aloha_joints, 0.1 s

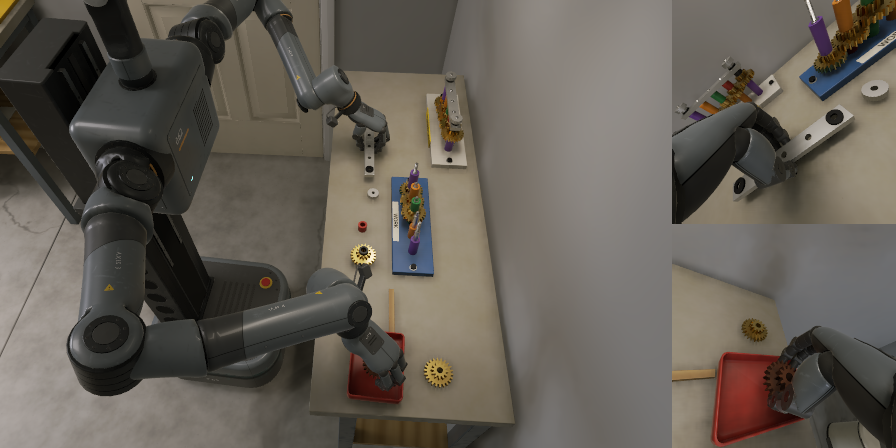R joints 56 90 -65 108 -124 63 -103, 552 -356 63, 1 0 -100, 84 -55 0, 45, tips 16 17 124, 26 77 125, 6 80 125, -15 70 121. L joints 24 88 -54 136 27 -57 81, 484 255 26, 0 0 -100, -100 -7 0, 20, tips 17 -27 123, 25 -64 125, 6 -64 125, -14 -64 121. Torso joints 640. Base. Camera 504 -674 981, -7 57 -82, 99 12 0
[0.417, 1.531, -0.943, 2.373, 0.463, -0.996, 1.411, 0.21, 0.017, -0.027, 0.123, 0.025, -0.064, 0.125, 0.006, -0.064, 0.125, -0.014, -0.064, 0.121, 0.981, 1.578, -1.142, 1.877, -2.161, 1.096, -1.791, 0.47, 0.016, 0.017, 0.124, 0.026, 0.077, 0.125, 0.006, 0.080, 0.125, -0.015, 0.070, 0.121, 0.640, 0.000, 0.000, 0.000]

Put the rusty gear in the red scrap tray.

[0.416, 1.533, -0.942, 2.375, 0.463, -0.995, 1.412, 0.05, 0.020, -0.054, 0.113, 0.024, -0.048, 0.119, 0.006, -0.057, 0.122, -0.014, -0.059, 0.119, 0.978, 1.571, -1.144, 1.894, -2.173, 1.124, -1.759, 0.32, 0.023, 0.061, 0.108, 0.024, 0.050, 0.116, 0.006, 0.060, 0.119, -0.015, 0.070, 0.121, 0.640, 0.000, 0.000, 0.000]
